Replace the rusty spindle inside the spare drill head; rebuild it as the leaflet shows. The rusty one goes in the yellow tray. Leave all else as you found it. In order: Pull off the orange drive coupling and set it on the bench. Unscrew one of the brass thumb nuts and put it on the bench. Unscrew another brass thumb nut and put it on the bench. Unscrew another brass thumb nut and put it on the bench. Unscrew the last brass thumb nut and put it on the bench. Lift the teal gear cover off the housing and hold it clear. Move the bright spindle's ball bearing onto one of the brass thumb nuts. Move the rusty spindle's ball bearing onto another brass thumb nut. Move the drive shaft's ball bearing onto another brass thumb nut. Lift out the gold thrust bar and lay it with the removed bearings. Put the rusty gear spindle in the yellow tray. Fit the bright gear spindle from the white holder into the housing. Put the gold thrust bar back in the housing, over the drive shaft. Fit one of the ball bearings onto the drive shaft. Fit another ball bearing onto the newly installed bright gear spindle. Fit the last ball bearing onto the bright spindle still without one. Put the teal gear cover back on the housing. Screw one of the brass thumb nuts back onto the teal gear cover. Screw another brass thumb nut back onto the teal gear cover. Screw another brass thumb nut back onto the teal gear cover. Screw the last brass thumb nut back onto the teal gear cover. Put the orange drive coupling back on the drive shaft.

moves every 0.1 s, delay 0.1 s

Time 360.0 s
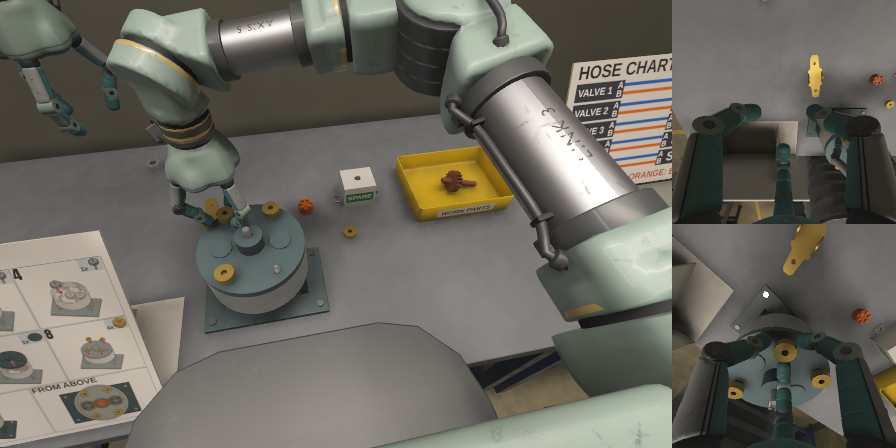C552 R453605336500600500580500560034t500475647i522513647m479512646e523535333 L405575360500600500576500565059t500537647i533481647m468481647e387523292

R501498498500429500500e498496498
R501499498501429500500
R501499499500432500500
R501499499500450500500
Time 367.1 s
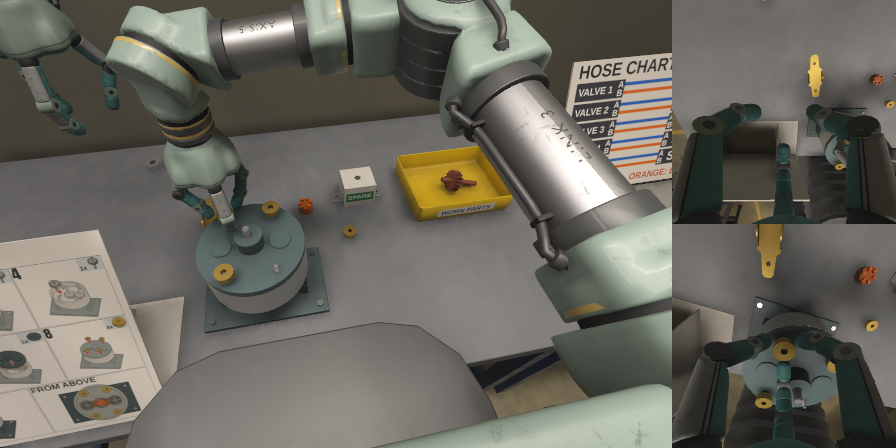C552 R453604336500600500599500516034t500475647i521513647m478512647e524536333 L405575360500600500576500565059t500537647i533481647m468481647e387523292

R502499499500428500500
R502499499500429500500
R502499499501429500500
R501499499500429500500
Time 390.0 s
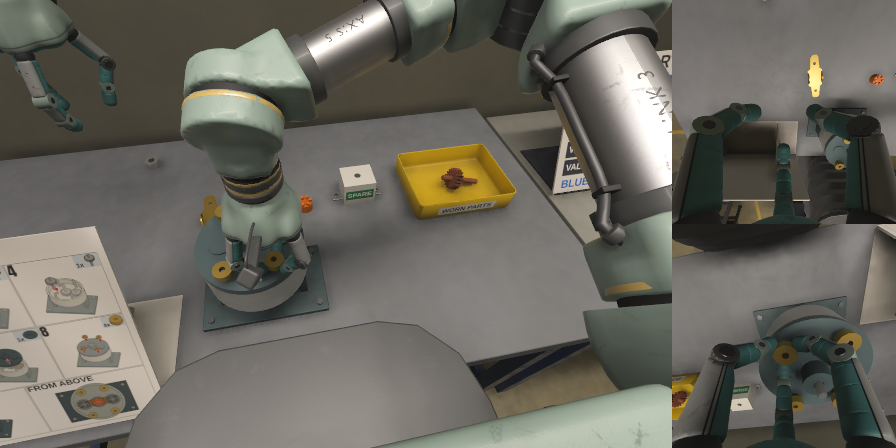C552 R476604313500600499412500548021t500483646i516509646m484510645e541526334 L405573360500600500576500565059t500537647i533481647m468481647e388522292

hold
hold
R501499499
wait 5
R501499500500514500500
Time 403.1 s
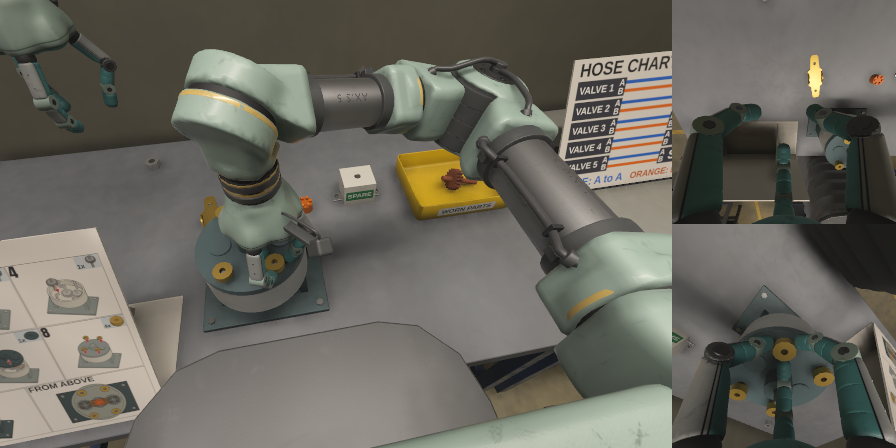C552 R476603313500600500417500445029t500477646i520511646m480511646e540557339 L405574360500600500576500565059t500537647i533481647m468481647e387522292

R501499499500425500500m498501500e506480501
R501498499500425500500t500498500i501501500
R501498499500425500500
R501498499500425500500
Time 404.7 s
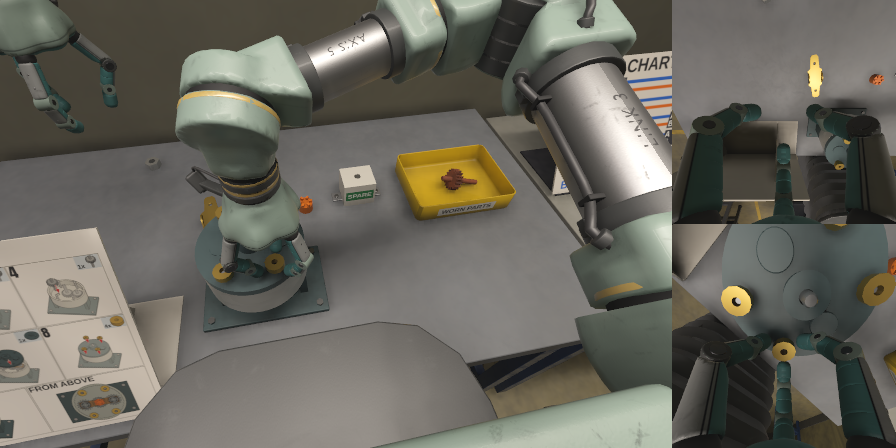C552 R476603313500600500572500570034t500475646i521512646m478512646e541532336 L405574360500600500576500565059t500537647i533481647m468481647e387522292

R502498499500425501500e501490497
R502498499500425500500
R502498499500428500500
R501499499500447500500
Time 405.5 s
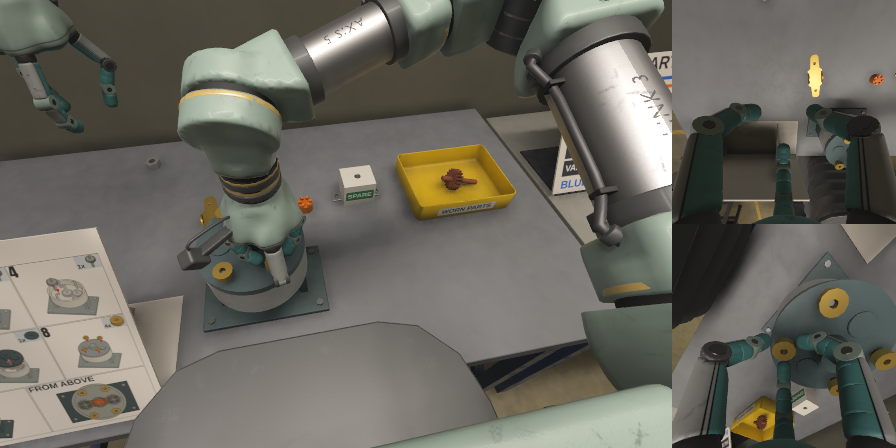C552 R476603313500600499462500593034t500475646i521513646m478512646e541527334 L405574360500600500576500565059t500537647i533481647m468481647e387522292

hold
R501499499500501500500t500504500i497498500m503498500
R501499499500503500500
R501499499500507500500t500504500i497498500m503498500
R501499499500514500500t500504500i496498500m503498500
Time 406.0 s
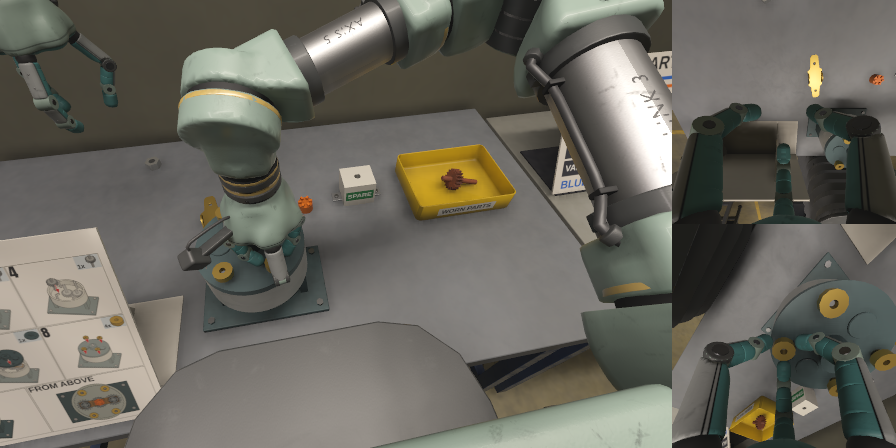C552 R476603313500600499463501593028t500478646i519511646m480511646e541527334 L405574360500600500576500565059t500537647i533481647m468481647e387522292

R501499499500527500500t500504500m503498500
R501499499500540500500t500499500i500499500m500501500
R501499499500554500500t500507497i492495496m509495496
R501499499500564500500t500514493i482491490m517490490e501514504
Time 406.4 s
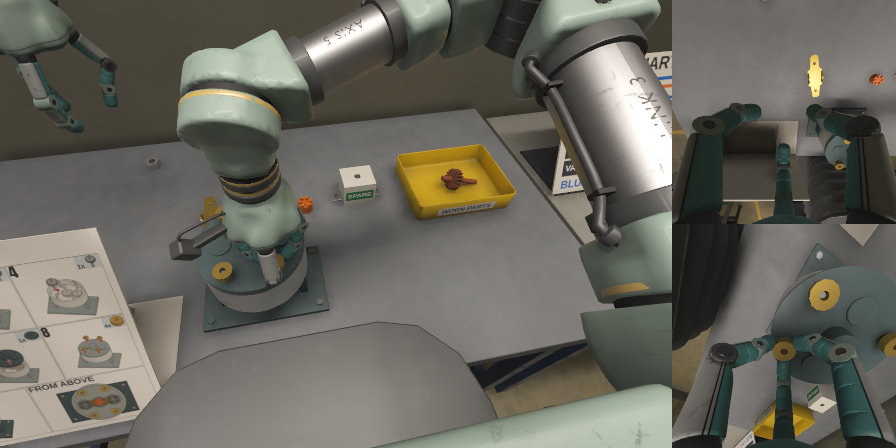C552 R476603313500600499493501600025t500479647i518509647m482511646e541529335 L405574360500600500576500565059t500537647i533481647m468481647e387522292

R501499500500570500500t500517491i479490487m520488488
R502499500500572500500t500514493i482492490m516490490
R502498499500573500500t500515493i480492489m518488489
R502498499501573500500t500517491i478491487m520487487
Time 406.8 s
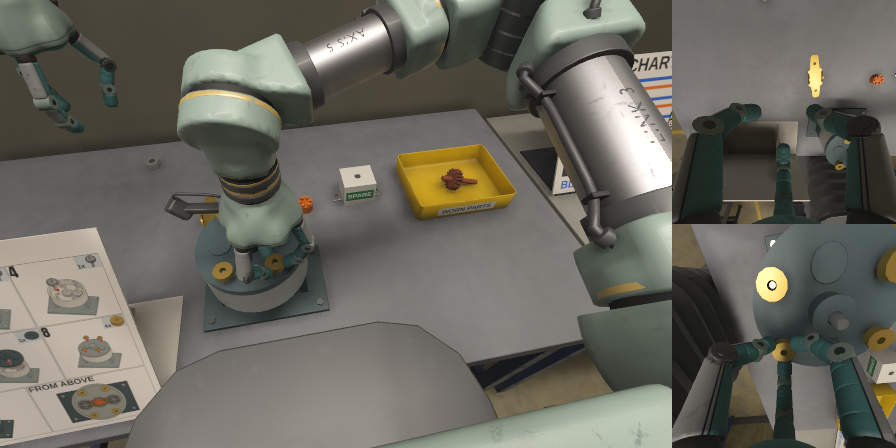C552 R476604313500600499564501577021t500482645i516507645m484510645e542533336 L405574360500600500576500565059t500537647i533481647m468481647e388522292

R502498499500573500500
R502498499500573500500i478492487m520486487e501518504
R502498499500573500500
R502498499500573500500
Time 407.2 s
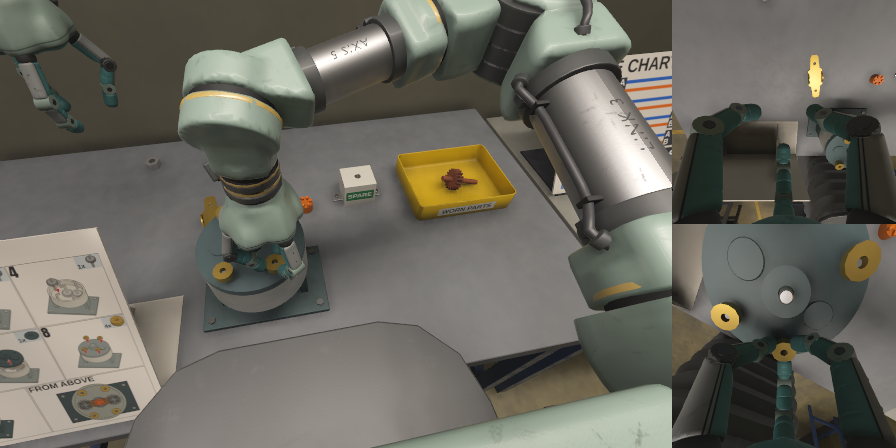C552 R476604313499600500600501508020t500482645i516507645m484510645e542538337 L405574360500600500576500565059t500537647i533481647m468481647e388522292

R502498499500573500500
R502498499500574500500
R501498499500574500500
R501498499500573500500
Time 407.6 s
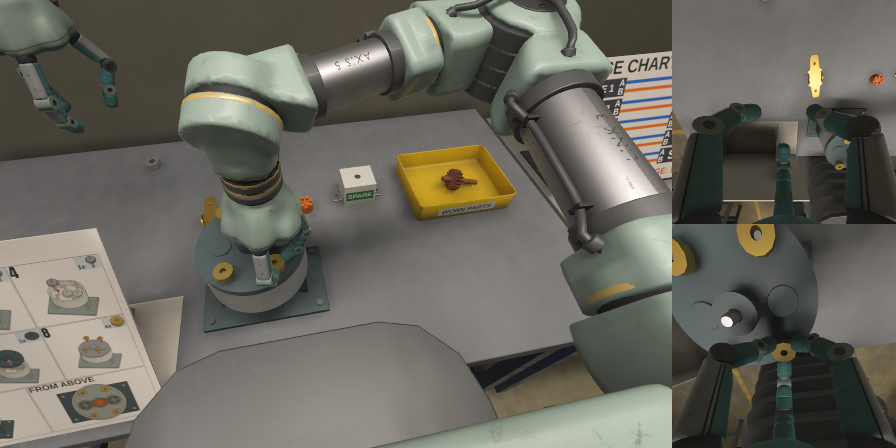C552 R476604313499600500574500433020t500482645i516508645m484510645e542544338 L405574360500600500576500565059t500537647i533481647m468481647e387522292

R501498498500573500500
R501498499499573500500i477492487m520486487e497523501
R501498499499573500500
R501498499499573500500
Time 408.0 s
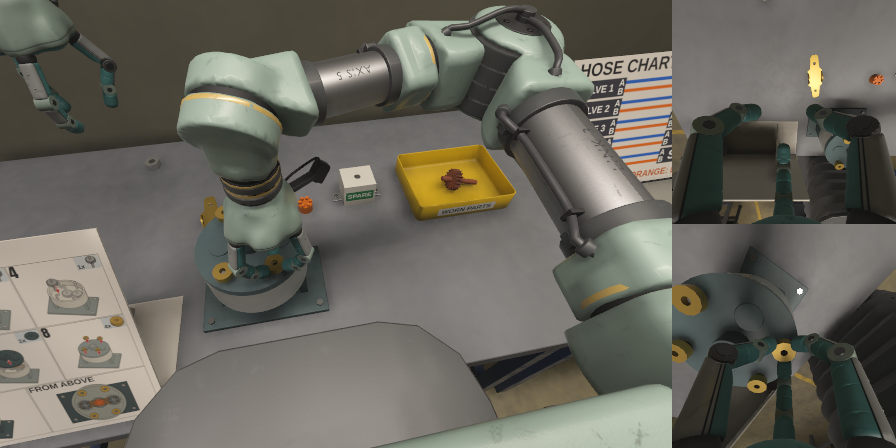C552 R476604313500600500503500400020t500482645i516508645m484510645e541550338 L405574360500600500576500565059t500537647i533481647m468481647e387522292

R501498499500573500500
R500498499500573500500
R500498499500573500500
R500498499500573500500e496526499
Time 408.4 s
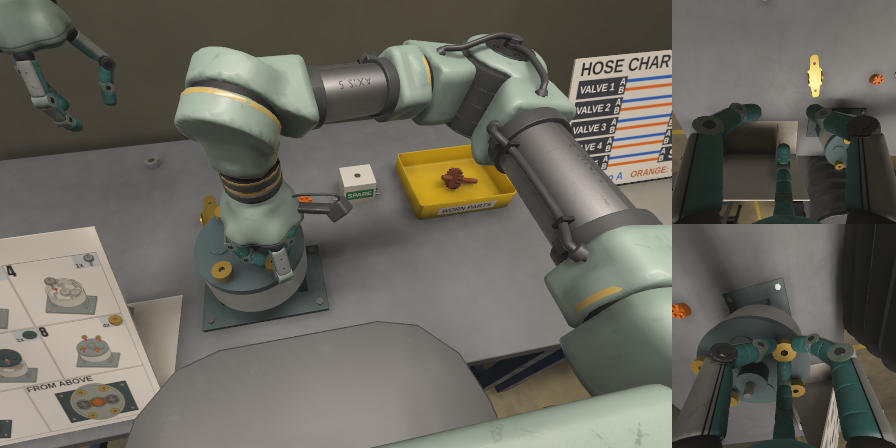C552 R476603313500600500430499429020t500482645i516508645m484510645e540557339 L405573360500600500576500565059t500537647i533481647m468481647e388522292

R500498499500573500500
R500498500500570500500t500516492i477493487m520485487
R501498500500551500500
R501498500500529500500
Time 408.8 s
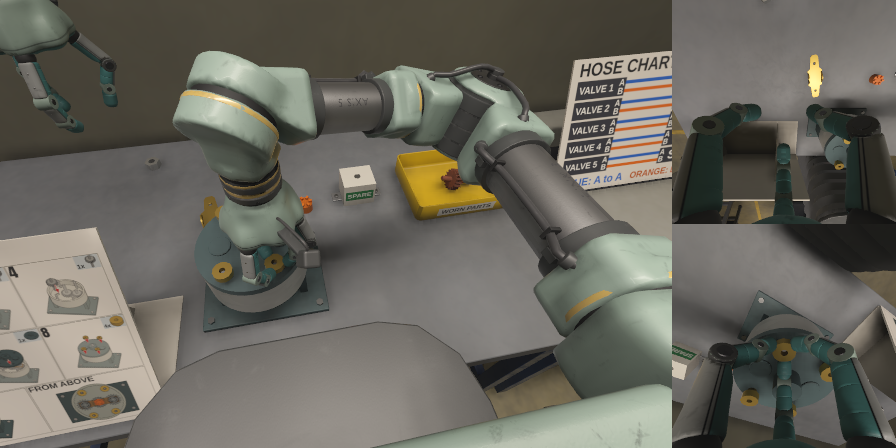C552 R476604313500600500400500500020t500482645i516508645m484509645e538565338 L405574360500600500576500565059t500537647i533481647m468481647e387522292

hold
hold
hold
hold
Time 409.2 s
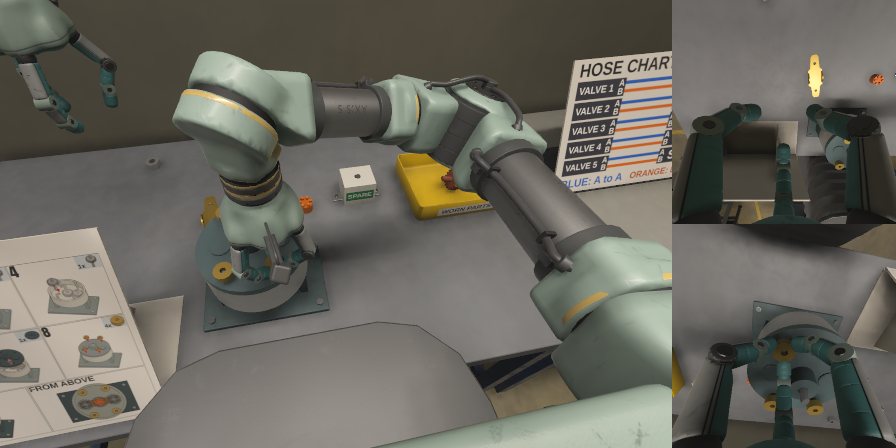C552 R476604313500600500401500517020t500482645i516509645m484509645e538566338 L405574360500600500576500565059t500537647i533481647m468481647e387522292

R501498500500497500500t500509496i488496494m510492494
R501498500500493500500t500499500i499500500m501500500
R501498500500482500500t500499500i501501500m499501500
R501498500500470500500t500498500i502501500m498501500
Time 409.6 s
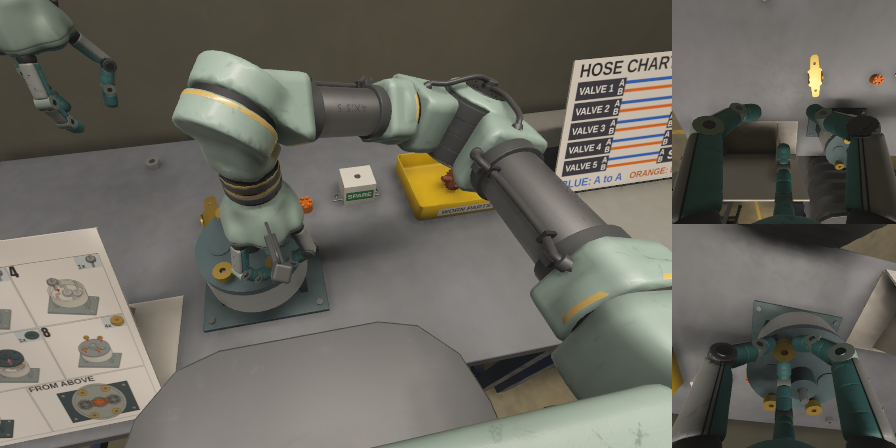C552 R476604313500600500401500510024t500480646i517510646m482510646e538565338 L405574360500600500576500565059t500537647i533481647m468481647e387522292

R501499499500455500500t500498500m498501500
R501499499500444500500
R501499499500436501500i501500500
R501498499500432501500
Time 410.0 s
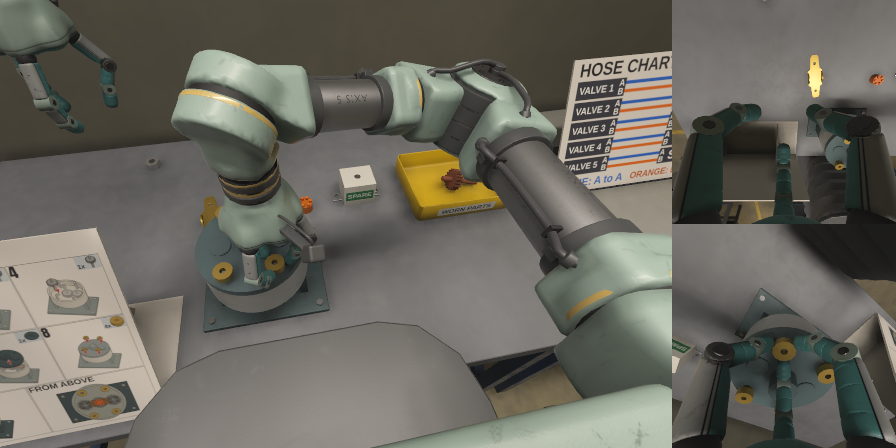C552 R476604313500600500410500456028t500478646i519511646m481511646e540559338 L405574360500600500576500565059t500537647i533481647m468481647e387522292

R501498499500431501500
R502498499501430500500t500499500i501501500m499501500
R502499499501430500500t500498500i502502500e504481500
R501499499500430500500m498501501
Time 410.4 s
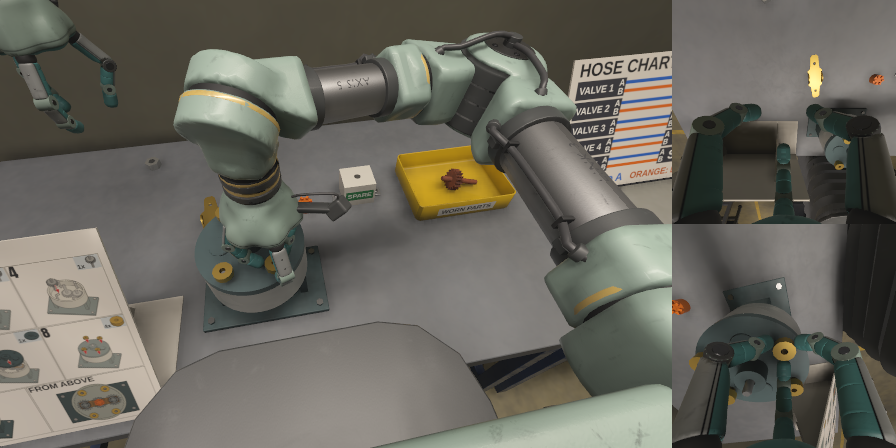C552 R476604313500600500466500406030t500477646i520511646m480511646e541552339 L405574360500600500576500565059t500537647i533481647m468481647e387522292

R501499499500431500500t500498501i502501501
R501499499500431500500
R502498499500431500500m499501500
R502498499500430500500
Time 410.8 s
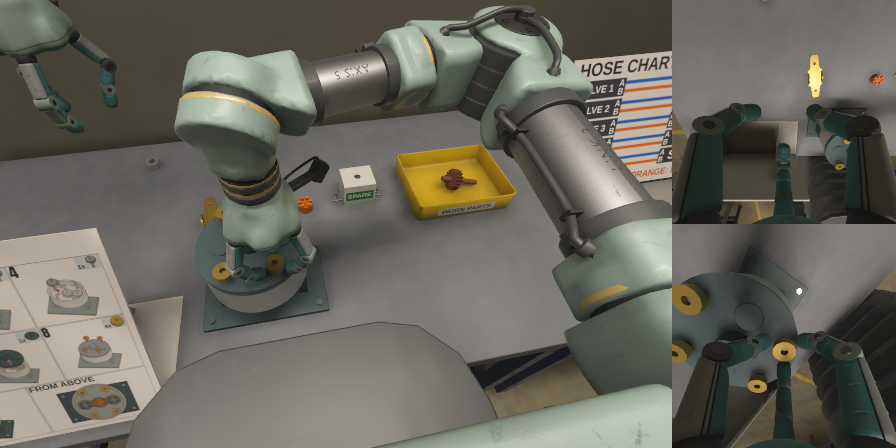C552 R476604313500600500541500409034t500475647i522512647m478512647e541546338 L405574360500600500576500565059t500537647i533481647m468481647e387522292

R501498499500430501500
R501498499500430501500
R501498499500431501500
R501499499500431500500e501487498
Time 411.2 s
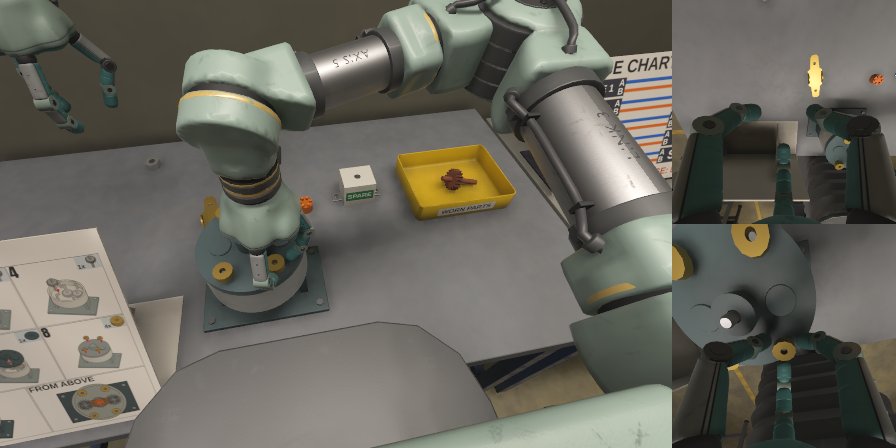C552 R476604313500600500593500463035t500475647i522512647m478513647e542539337 L405574360500600500576500565059t500537647i533481647m468481647e387522292

R501499499500430500500
R501499499500430500500
R501498499500430500500
R501498499500430501500
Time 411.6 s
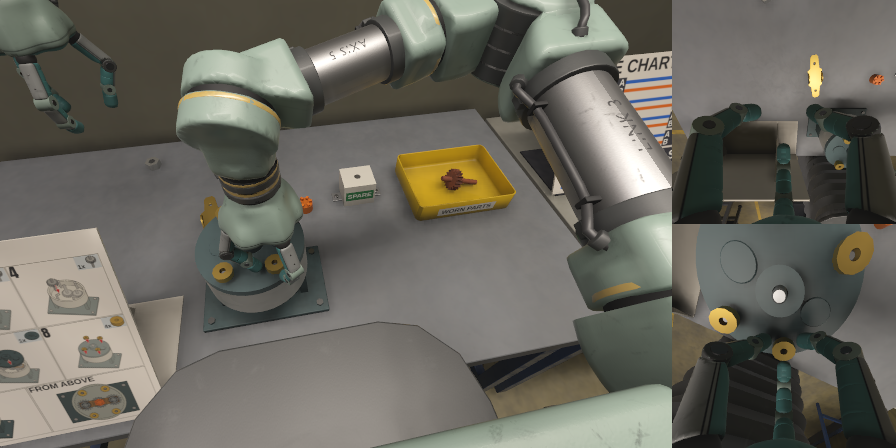C552 R476604313500600500592500538035t500475647i522512647m478513647e541535336 L405574360500600500576500565059t500537647i533481647m468481647e387522292

R501499499500430501500
R502499499500431501500
R502499499500431500500
R501498499500431500500
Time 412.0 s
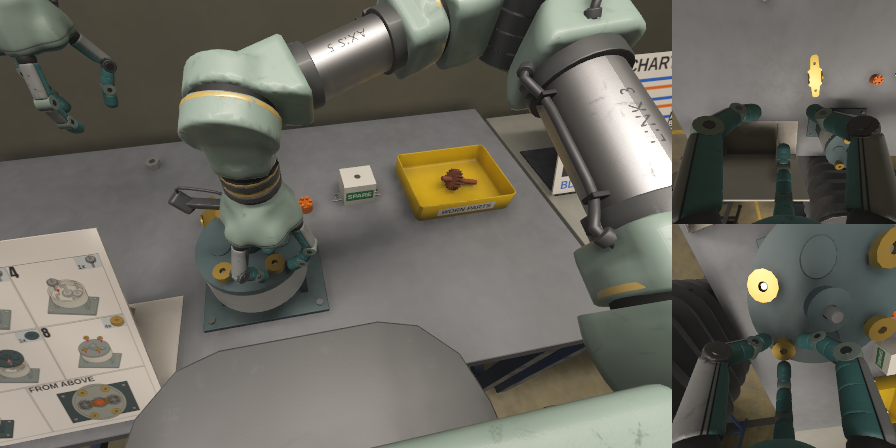C552 R476604313500600500540500592035t500475647i522512647m478513647e541530335 L405574360500600500576500565059t500537647i533481647m468481647e387522292

R501498499500430500500
R501499499500434500500
R501499499500451501500
hold
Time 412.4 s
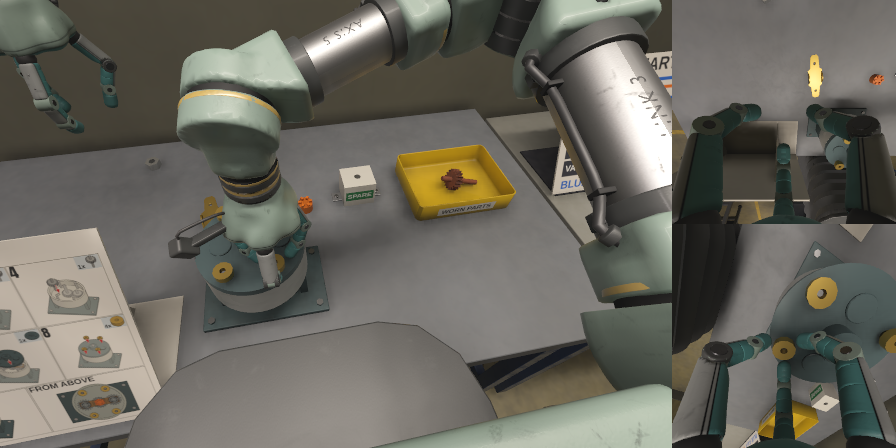C552 R476603313500600500470500595035t500475647i522512647m478513647e541527334 L405574360500600500576500565059t500537647i533481647m468481647e387522292

hold
hold
hold
hold
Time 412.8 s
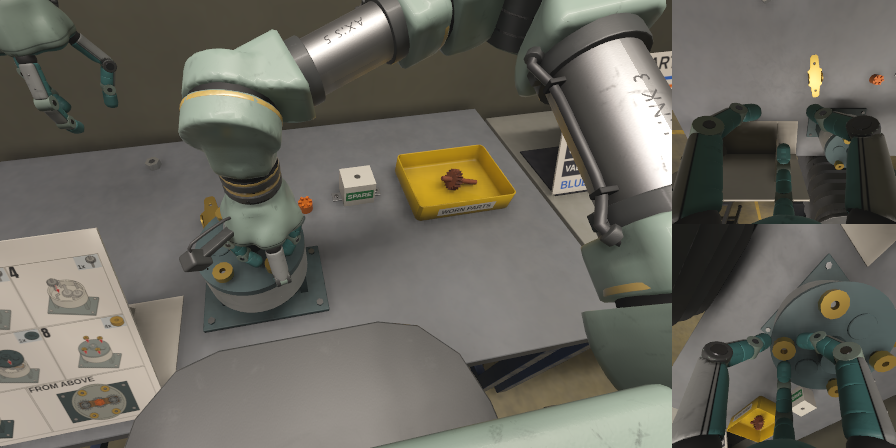C552 R476603313500600499461500592035t500475647i522512647m478513647e541527334 L405574360500600500576500565059t500537647i533481647m468481647e387522292

R501499499501501500500t500505500i495498500m504498500
R501499499501503500500
R501499499500507500500t500506500i495497500m504497500
R501499499500514500500i496498500m504497500
R501499499500527500500t500504498i495497497m504497498
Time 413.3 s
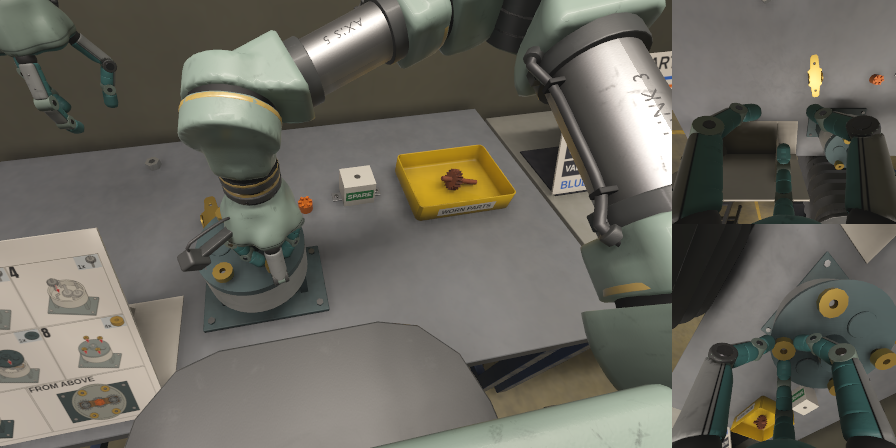C552 R476603313500600500467500594025t500480647i518510647m482510647e541527334 L405574360500600500576500565059t500537647i533481647m468481647e387522292

R502499499500540500500t500509496i488493494m510494495e501511503
R502499499500554500500t500513493i483490490m515491491
R502499499500564500500
R501498499500570500500i484491491m513490492
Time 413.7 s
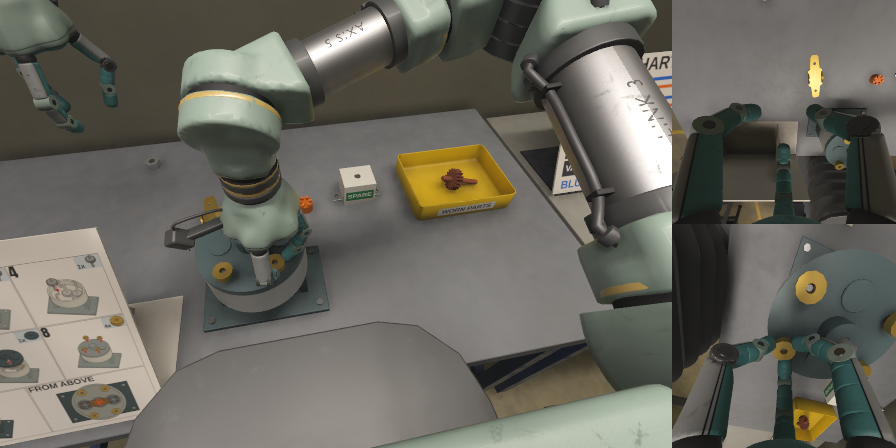C552 R476603313500600500518500598021t500482646i516509646m485510645e541530335 L405574360500600500576500565059t500537647i533481647m468481647e388522292

R501498499500572500500t500513493i483491490m514489491
R501498499500573500500t500515492i480490488m516488490
R501498499500573500500t500517491i479488487m518487488
R501498499500573500500t500518491i478487486m519486487
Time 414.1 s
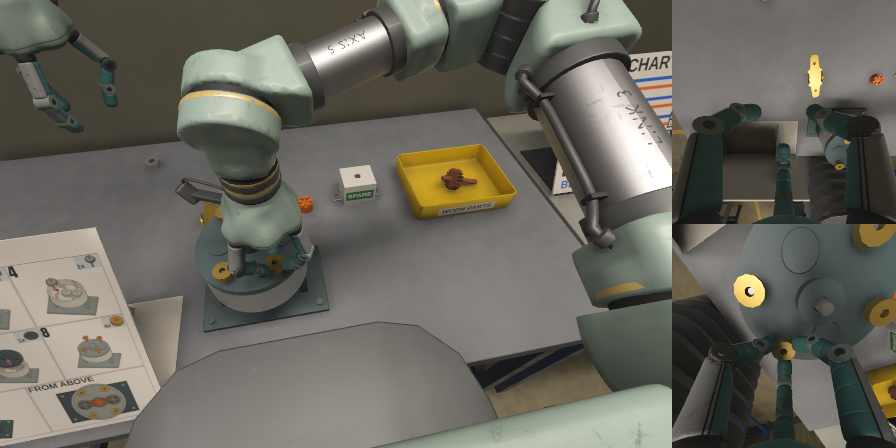C552 R476604313500600500583500556021t500482646i516509646m484510645e542533336 L405574360500600500576500565059t500537647i533481647m468481647e387522292

R501498499500574500500
R501498499500574500500
R501498499500574500500e501520504
R501498499500573500500
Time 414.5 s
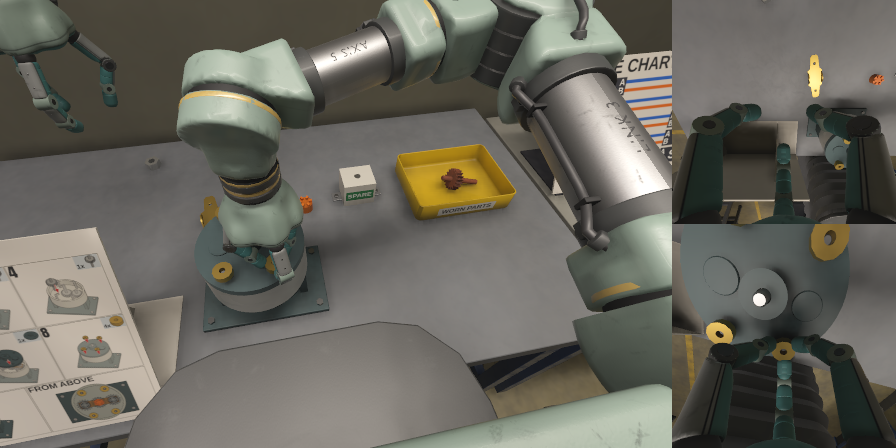C552 R476604313500600499598500478020t500482646i515509646m484510645e542538337 L405574360500600500576500565059t500537647i533481647m468481647e387522292

R501498499500573500500
R501498499500573500500
R501498499500573500500
R501498499500573500500
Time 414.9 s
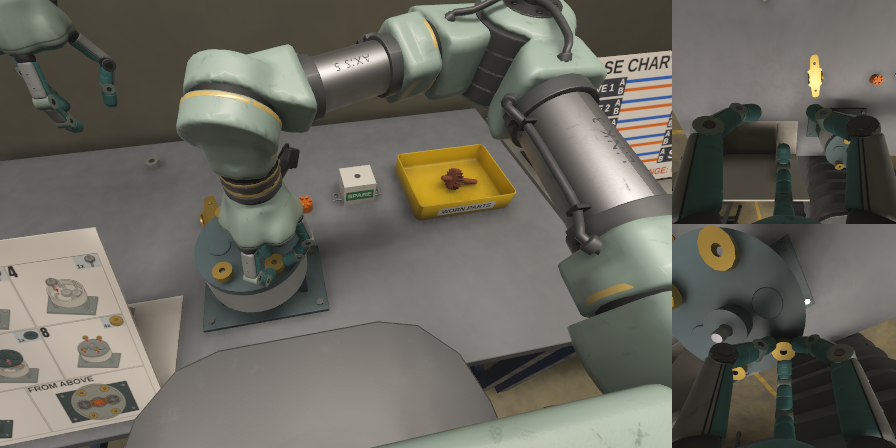C552 R476604313500600500552500414020t500482646i515509646m484510645e542545338 L405574360500600500576500565059t500537647i533481647m468481647e387522292

R501498499500574500500
R501498499500574500500e499524502
R501498500500574500500t500515493i482488489m516487490
R501498500500573500500t500513494i484490491m514488492
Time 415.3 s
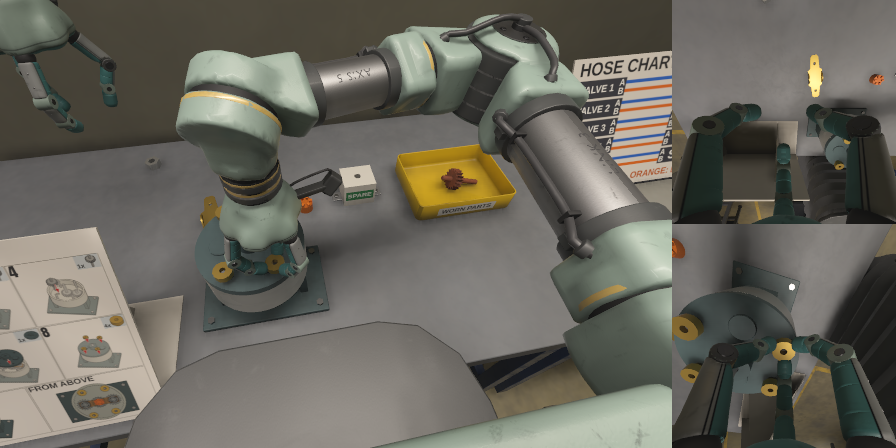C552 R476604313499600500473500404021t500482646i516509646m484510645e541552339 L405574360500600500576500565059t500537647i533481647m468481647e387522292

R501498500500573500500t500515493i482489489m515487490
R501498500500573500500t500517492i479488487m517485488
R502498499500574500500t500518491i477489486m517483487
R502499499500498500500i475491486m515481488
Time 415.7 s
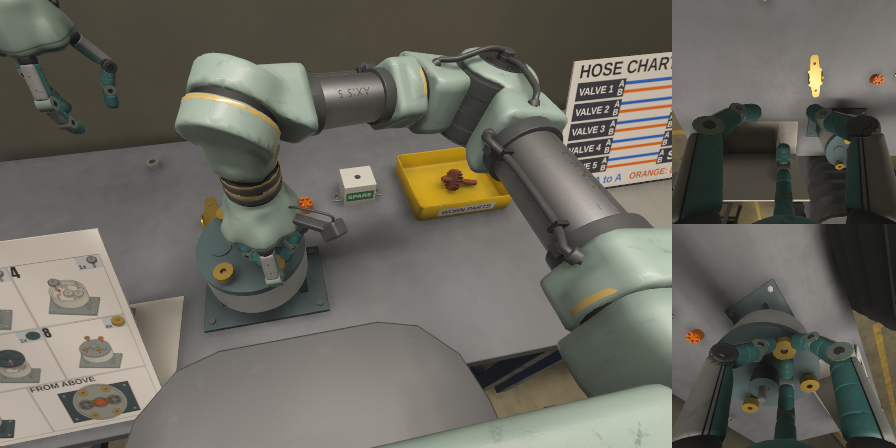C552 R476604314500600500412500452021t500482646i519505646m487513645e540559338 L405574360500600500576500565059t500537647i533481647m468481647e387522292

Ri474494486
Ri472495485m514483489
R501499498
Ri475491485m518488489
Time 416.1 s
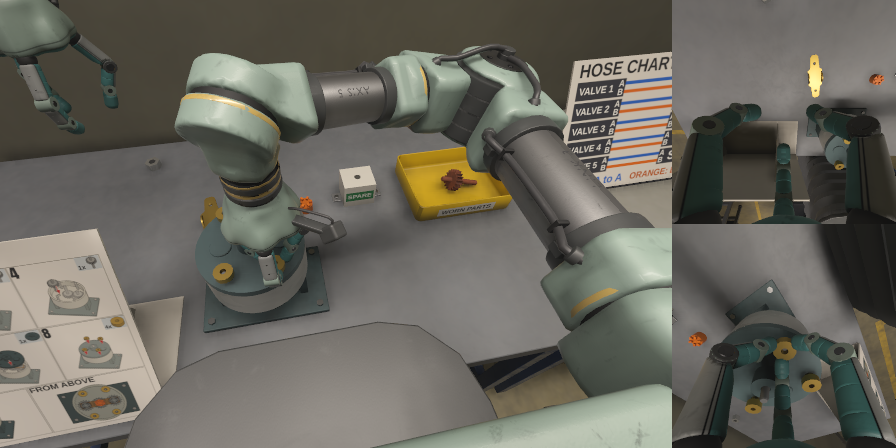C552 R476604313500600500424500435020t500482646i516509646m483505645e540557339 L405574360500600500576500565059t500537647i533481647m468481647e387522292

Rt500515492i478491487m518492490
Rt500507497i490495495m509496496
Rt500499500i500499500m500501500
Rt500498500i501501500m499501500
Rt500497500i502502500m498501500
R501499499t500497500i502502500m497502500
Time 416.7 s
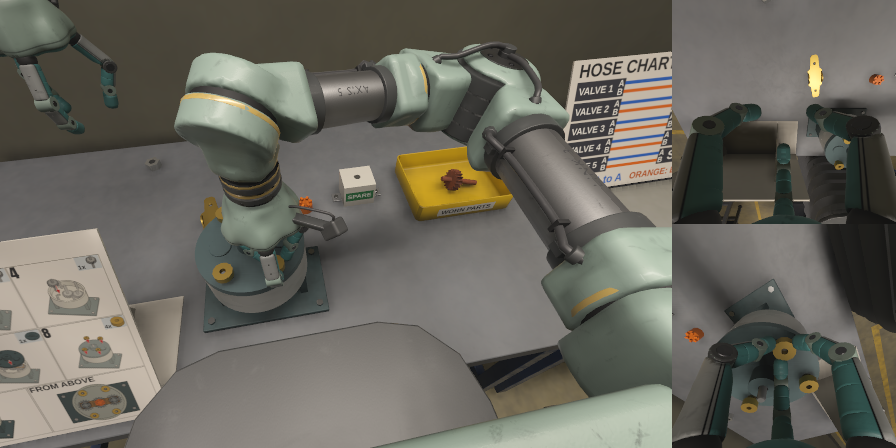C552 R476604314500600500425500434025t500480646i519509646m481506645e540556339 L405574360500600500576500565059t500537647i533481647m468481647e387522292

Rt500495500i504503500m496504501
Rm497505501
Rt500497500m498504501
Ri501501500m499503500
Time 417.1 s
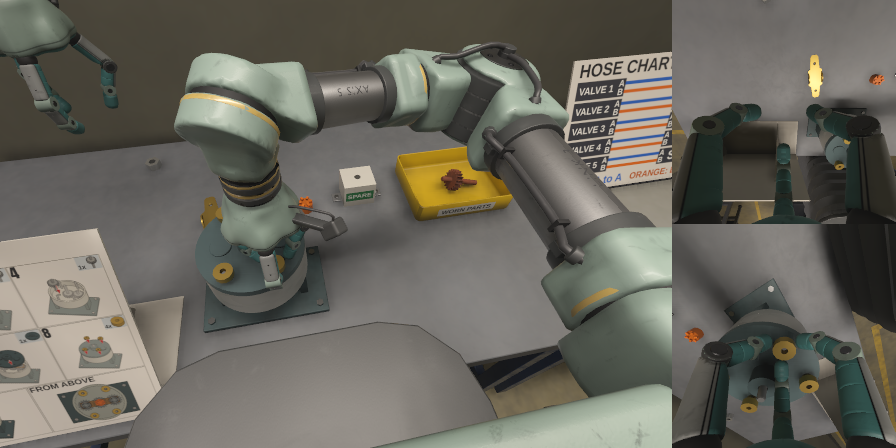C552 R476604313500600500425500434034t500475646i522512646m478510646e540556339 L405574360500600500576500565059t500537647i533481647m468481647e387522292

Rm499502500
R501498499
R501497499
R501488499t500499500
R501477499
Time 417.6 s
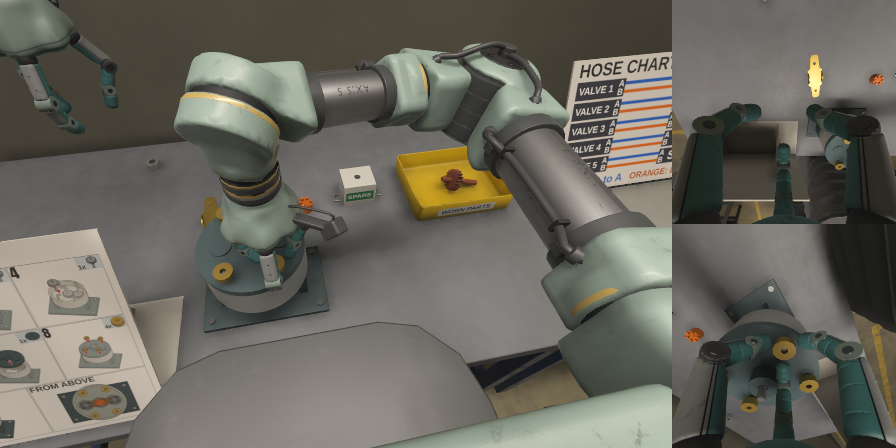C552 R476603313500600500425500434037t500474646i523513646m477513646e540556339 L405574360500600500576500565059t500537647i533481647m468481647e387522292

R502468511
R503463529
R504470550500501500500
R505480565500503500500
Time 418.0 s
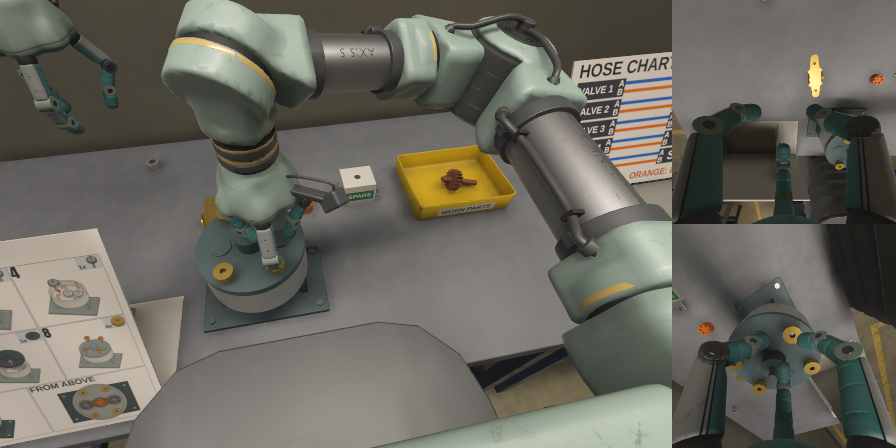C552 R476593321500600500425500434037t500473646i523513646m477513646e543547339 L405574360500600500576500565059t500537647i533481647m468481647e387522292

R506491574500505500500e516490500
R506496578500507500500
R506504579501509500500
R506510578501509500500
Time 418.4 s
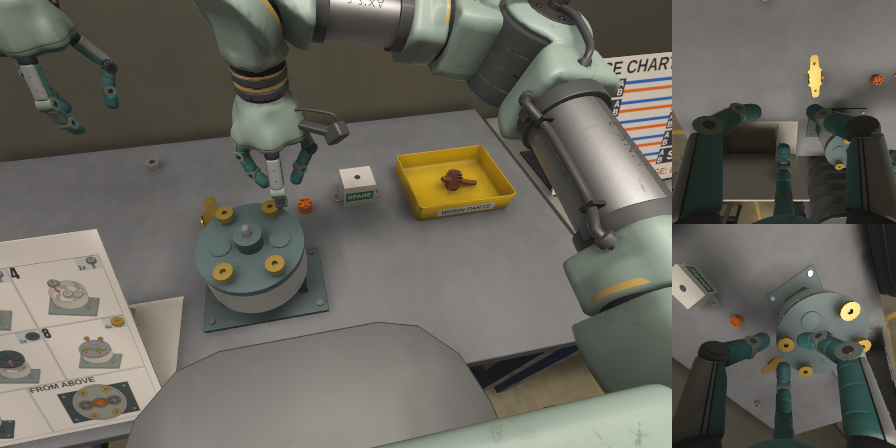C552 R477592345500600499420499440037t500473646i523513646m477513646e547544338 L405574360500600500576500565059t500537647i533481647m468481647e387522292

R506524572501509500500
R505539563501509500500
R504555550501510500500
R503567538502510500500
